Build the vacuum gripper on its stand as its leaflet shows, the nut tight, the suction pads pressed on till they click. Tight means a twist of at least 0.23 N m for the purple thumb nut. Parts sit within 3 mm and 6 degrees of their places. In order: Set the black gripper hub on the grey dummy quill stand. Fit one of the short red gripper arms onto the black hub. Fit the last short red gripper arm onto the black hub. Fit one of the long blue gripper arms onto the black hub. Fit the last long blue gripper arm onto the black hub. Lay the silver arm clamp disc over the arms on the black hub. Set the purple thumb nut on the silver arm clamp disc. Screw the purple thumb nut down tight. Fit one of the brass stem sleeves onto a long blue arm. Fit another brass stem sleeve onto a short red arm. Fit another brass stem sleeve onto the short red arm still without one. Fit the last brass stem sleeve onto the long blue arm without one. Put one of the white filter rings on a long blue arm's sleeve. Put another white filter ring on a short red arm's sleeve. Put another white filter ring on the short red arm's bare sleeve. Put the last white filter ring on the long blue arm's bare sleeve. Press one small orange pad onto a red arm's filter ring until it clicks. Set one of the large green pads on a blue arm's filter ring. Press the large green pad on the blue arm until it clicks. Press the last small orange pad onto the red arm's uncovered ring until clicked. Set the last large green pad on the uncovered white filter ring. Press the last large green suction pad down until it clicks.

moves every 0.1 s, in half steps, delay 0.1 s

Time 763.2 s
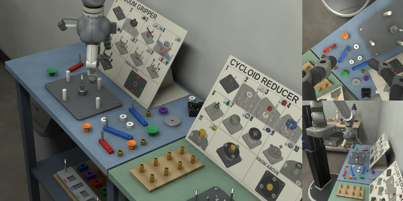C533 R467684572500600500501500600067t500454676i530625657m500544678r470625657e416536540

R587544504498562499500
R588546505498562499500
R588548502498562499500
R587550504498560499500
R581550510499554497500
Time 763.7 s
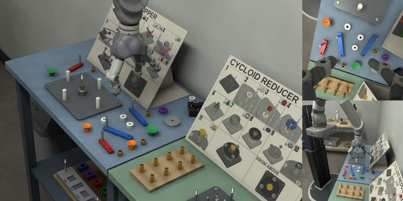C533 R491696573498600499558502582067t500454676i530625657m500544678r470625657e437550545

R574552517499546497500
R555550524500526496500
R533544530501508494500
R516532524
R506522513502496497500
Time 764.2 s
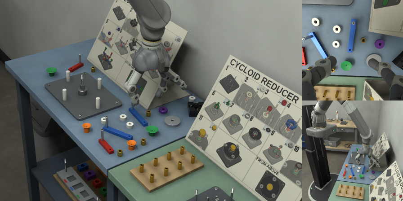C533 R509711579499600499582501558067t500454676i530625657m500544678r470625657e451565552

R500512504
R499504502
hold
hold
R493500507
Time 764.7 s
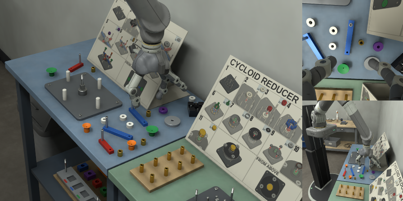C533 R509713580500600500581500559067t500454676i530625657m500544678r470625657e453568552

R487500518
R484498523
R485498521
R485500521
R484500523
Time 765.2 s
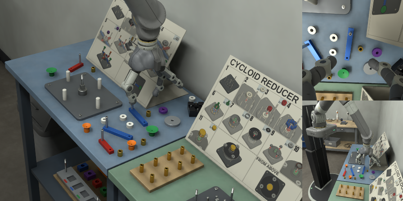C533 R506713584500600500581500559067t500454676i530625657m500544678r470625657e452566555

R485500521
R487500518
R491500511
Ri500500499
hold
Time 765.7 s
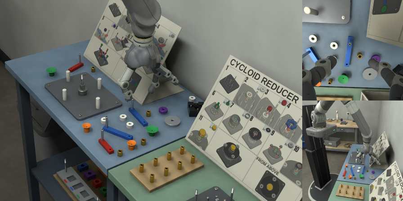C533 R502713589500600500581500559067t500454676i530624657m500544678r470625657e451565559

Ri500501499
R504496498
R515482491501494498500i500502499e498496480
R530466481502486497500i500500501
R550454467502474497500
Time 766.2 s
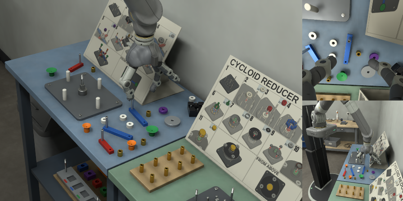C533 R504711588501600501579499562067t500454676i530626656m500544678r470625657e451565557

R569450465505460496500
R577452470507446497500
R577456477505436499500
R570462493503430499500
R561470507503428499500
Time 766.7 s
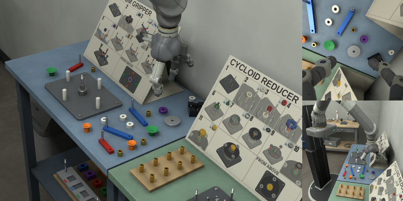C533 R523698580502600506541494591067t500454676i530625657m500544678r470625657e452567543

R553480516499430502500
R549486520495430501500
R546494528490428501500
R545504530484430500500
R543524529474434493500
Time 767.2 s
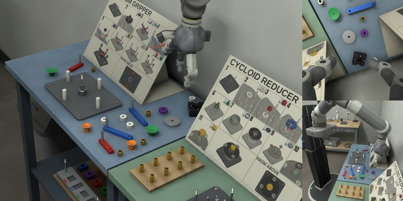C533 R537693585497600501473498596067t500454676i530625657m500544678r470625657e459579545

R541544525465438488500
R535560524468438483500
R529568522478434482500
R520560517493432489500e509522496
R515548514504430500500
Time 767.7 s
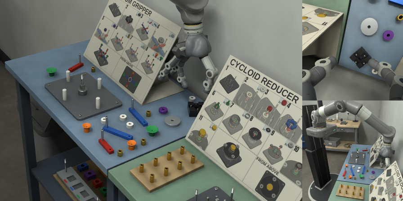C533 R548707591514597480424524560067t500454676i530625657m500544678r470625657e463590562

R513540513511432509500
R509536515512436515500
R509530515511444516500
R507528511509452515500
R505526508507466511500
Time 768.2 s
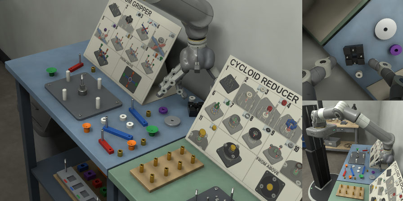C533 R551717595510599497401510509067t500454676i530625657m500544678r470625657e467601555

R504522505503480507500
R501512503501490503500
hold
hold
hold
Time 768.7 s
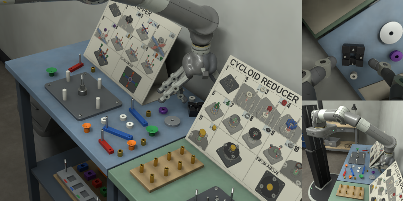C533 R551721596505600500400505495067t500454676i530625657m500544678r470625657e469609555

R502514501
R501530503
R499538502
R500536500
R500528500
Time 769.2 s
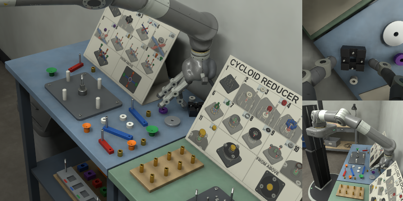C533 R551728597505600500400505495067t500454676i530625657m500544678r470625657e469613556

R500518500
R499510502
hold
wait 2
Rt500504500m500496500
Rt500505500m500495500
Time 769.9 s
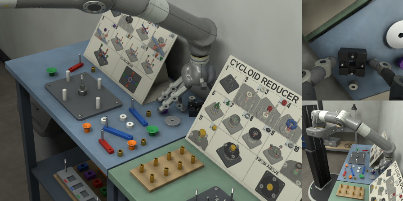C533 R551731597505600500400505495067t500454676i530625657m500544678r470625657e469617557

Rt500505500m500495500
Rt500505500m500495500
Rt500505500m500495500
Rt500505500m500495500
Rt500501500m500495500
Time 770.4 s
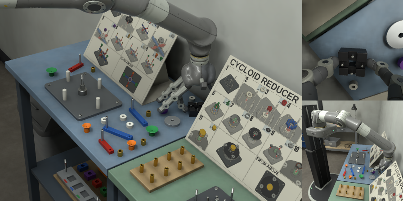C533 R551731597505600500400505495054t500460676i530625657m500537678r470625657e469616557

Rt500505499i500498502m500492498r500498501
Rt500510498i500493506m500484496r500495505
Rt500515496i500493506m500477493r500493506
R498494499i500492506m500478494r500492506
R495474497t500516497i500492506m500477494r500492506
R486450492503504499500t500515497i500492506r500492506
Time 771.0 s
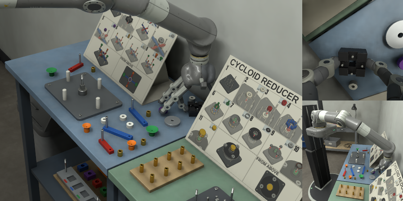C533 R551731597505600500400505495050t500462675i530618663m500535678r470617663e469616557

R464438485503512499500i500492505r500492505e488422451
R440438480503518499500i500492505r500492505
R421446484504522500500i500492505r500492505
R405454494504526500500i500492505r500492505
R398464506503528502500i500493504r500492504
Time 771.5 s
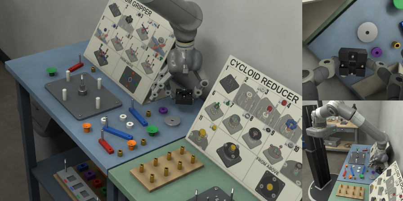C533 R536716593507600502401507510050t500462676i530604672m500536678r470604672e465594545

R398470517501528503500
R397478526500526504500
R397482531500526504500i500498501r500497501
R399484532500528504500
R399486534500528504500e474456527
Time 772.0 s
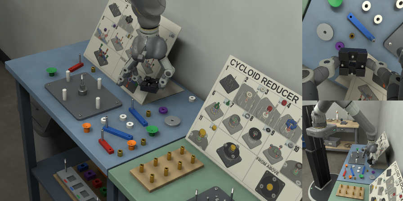C533 R508709599507600501407506536050t500462676i530598675m500536678r470596676e456573545

R398488533499528506500
R396488532500530504500
R397488531498530503500
R395488530498532503500
R396490528498532503500
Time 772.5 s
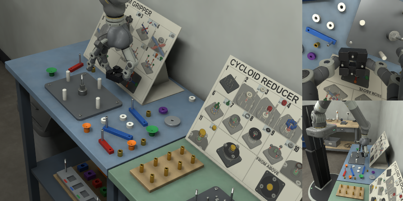C533 R479706608505600499421504561050t500462676i530598676m500536678r470595676e447560555

R397492526499530502500
R407496523497526501500
R419502518496522502500
R442508514499516502500
R468514506499510502500
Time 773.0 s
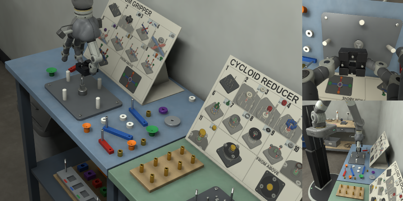C533 R454705615503600496439505579050t500462676i530598676m500536678r470595676e437551569

R485510502
hold
hold
hold
R501500498502500501500
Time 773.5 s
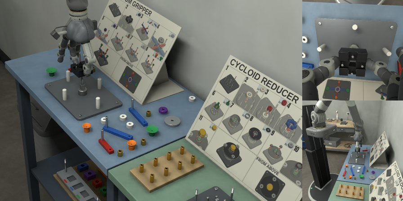C533 R451707615503600495441505581050t500462676i530598676m500536678r470595676e436551572

R501502498
R499504497
R498504499
R500504500
R500506500
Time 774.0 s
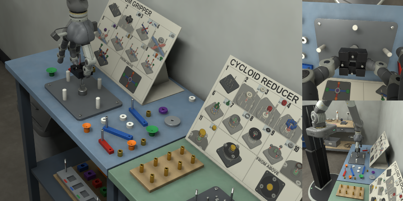C533 R451708615502600496441505581050t500462676i530598676m500536678r470595676e437552572

R500510500
R500510500
R500508500
R500508500
R500508500
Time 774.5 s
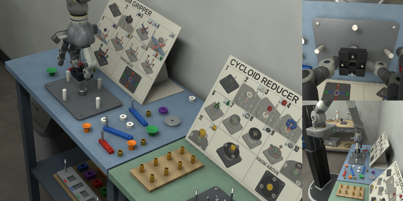C533 R451710615502600496441505581050t500462676i530598676m500536678r470595676e438554573

R500510500
R498510499
R498508499501502498500
R500508500
R500508500500500500500
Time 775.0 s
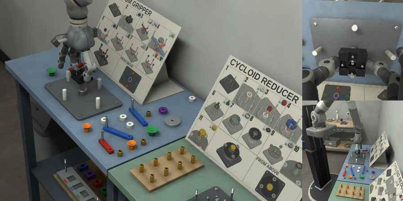C533 R451714615503600496442505581050t500462676i530598676m500536678r470595676e439555576

R500508500
R501510498
R500510500
R500508500
R500508500
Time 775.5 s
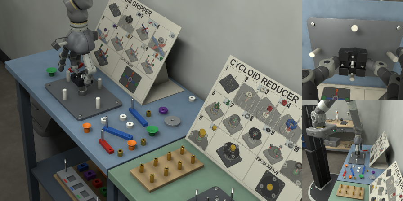C533 R451717615503600496441505581050t500462676i530598676m500536678r470595676e440557578

R500508500
R500508500
R500510500
R500510500
R500508500
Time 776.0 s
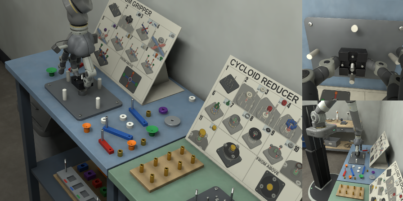C533 R451720615503600496441505581050t500462676i530598676m500536678r470595676e441559580

R501508498
R500508500
R500508500
R498510499e506508501
R498510499
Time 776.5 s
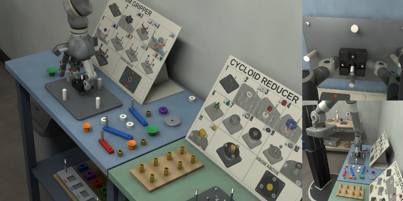C533 R451722615503600496441505581050t500462676i530598676m500536678r470595676e442561582

R500508500
R500506500
hold
hold
Rt500509498m500484496
R500500500t500502500m500496500
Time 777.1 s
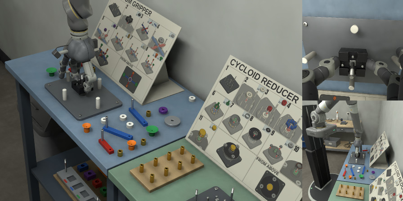C533 R451724615503600496441505581050t500462676i530598676m500536678r470595676e443563582

Rt500499500m500501500
Rt500498500m500502500
Rt500497500m500503500
R500498500t500495500i500503498m500504500r500504498
R498480499i500515491m500504500r500515492
R499462497t500497500i500520488r500520488
R500456500i500516489m500501500r500519488
R501458498i500512490r500515489
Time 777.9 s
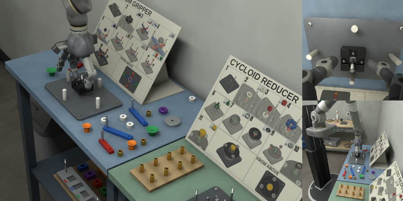C533 R451718615503600496442505581062t500456676i530614666m500542678r470611667e442559579

R500474500i500508493r500510493
Ri500507495r500506495
hold
hold
R499484509500494500500t500504500m500496500r500501499
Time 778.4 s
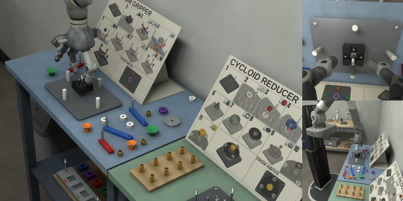C533 R451714615503600496441505581062t500456676i530625657m500542678r470624658e439556575

R495472523502486501500t500512500m500488500
R490478550502470501500t500512500m500488500
R488490577502454501500t500512500m500487500
R487500595501444503500t500512500m500487500
R484506598501440503500t500505500m500497500
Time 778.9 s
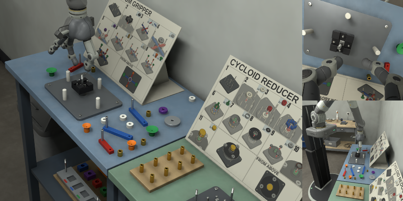C533 R449709628503600498421503562036t500468676i530624657m500528678r470625657e439556576

R483508597502440501500t500505499i500498501m500493498r500498502
R483506597502442501500t500503500i500500499m500496500r500501500
R483504600502442501500t500505500i500501499m500496500
R487506595502444501500
R488508582502450501500t500505498i500499502m500492497r500498502
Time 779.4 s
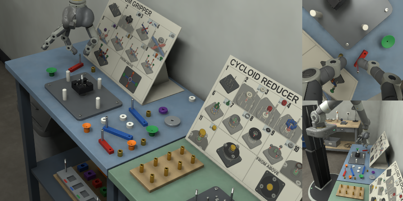C533 R444711655501600500400501509020t500476676i530624657m500520678r470625657e444567588

R488510565502460501500t500502500i500500501m500499500r500500499
R493514542502474501500m500501501
R497518520502488501500r500502498
R499512506r500503497
Ri500501499m500501500r500503497
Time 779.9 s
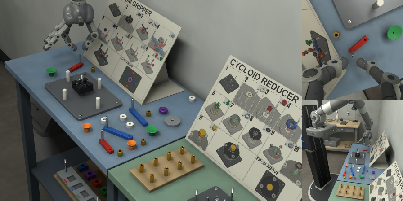C533 R442715668500600500402500482017t500479676i530623658m500519678r470621660e446577597

Rr500505496
R501500498500500500500i500502498r500503497
hold
Rr500505496
R500500500r500503497
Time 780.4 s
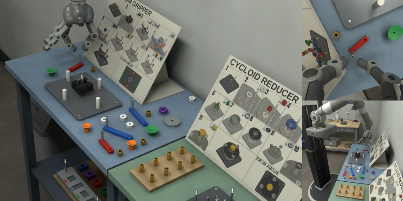C533 R442715668500600500402500482017t500479676i530623659m500519678r470620661e446577597

R500514500
R499528497r500505496e507520507
R499536497r500503497e509524508
R501536498e507524511
R500528500r500505496e504520512
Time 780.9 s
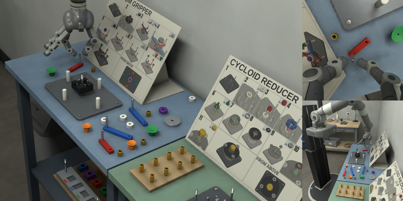C533 R442721668500600500402500482017t500479676i530623659m500519678r470621661e447580599

R500518500r500503497e502514508
R500508500e501506503
Rr500505496e499502502
R500500500r500503497
hold
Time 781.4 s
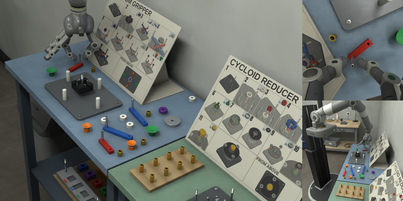C533 R442725668500600500402500482017t500479676i530623659m500519678r470621661e448583600

Rt500504500i500502498m500496500r500504496
Rm500495500r500505495
Rt500505500m500495500
Rt500504500m500495500
Rt500504500m500495500
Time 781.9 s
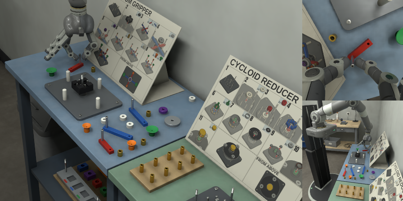C533 R442725668500600500402500482008t500483676i530622659m500515678r470619662e448584600

Rt500504500m500495500
Rt500502499m500495498
Rt500508496i500499500m500486493r500502498
Rt500514493i500496503m500477488r500499501
Rt500516492i500493506m500476487r500495504
R500496500t500516493i500494504m500476488r500494504
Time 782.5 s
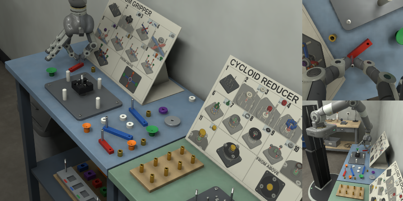C533 R442725668500600500402500482002t500485675i530617663m500511678r470617663e448584600

R501476498i500495503r500494505
R502452492i500496503r500494504
R513434475500504500500i500492505r500492505
R525428455499510502500
R537436436498514503500i500497502r500495503
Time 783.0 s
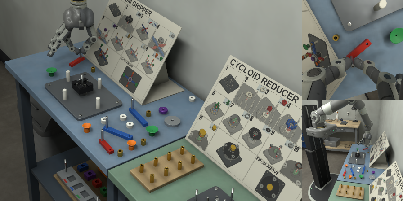C533 R444716665500600500401500483001t500486675i530609670m500511678r470608670e447576595

R542450423499518506500i500497501r500496502
R545464415499520506500e512470418
R546474413497520505500i500498501r500497502
R548482414497518505500i500496502r500496502
R548486417499518506500
